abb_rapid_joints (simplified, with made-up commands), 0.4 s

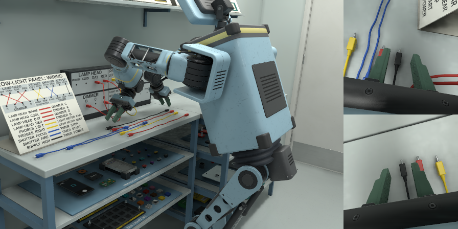R joints 122 14 -122 90 88 -97 -16, 501 -190 900, 1 -62 -79, -100 1 -1, 36. L joints 124 12 -129 89 88 -100 -17, 502 226 899, 0 74 -67, 100 0 0, 36. Torso joints 436. Base. Camera -549 1256 1338, 55 -79 -27, -81 -58 5
T_ROB_R: MoveAbsJ [122.4,14.1,-121.5,89.8,88.0,-97.3,-16.5], v10, fine, tool0;
T_ROB_R: g_MoveTo 35.7;
T_ROB_L: MoveAbsJ [123.7,11.8,-128.9,88.6,87.6,-99.9,-17.5], v10, fine, tool0;
T_ROB_L: g_MoveTo 35.7;
Set_torso [436.2];
Set_base [0.0,0.0,0.0];

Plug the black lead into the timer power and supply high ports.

T_ROB_R: MoveAbsJ [121.4,13.8,-123.5,89.5,87.2,-95.0,-16.3], v50, fine, tool0;
T_ROB_R: g_MoveTo 22.7;
T_ROB_L: MoveAbsJ [121.8,11.9,-129.6,87.8,86.3,-98.8,-17.3], v40, fine, tool0;
T_ROB_L: g_MoveTo 22.7;
Set_torso [437.2];
Set_base [0.1,0.0,0.0];
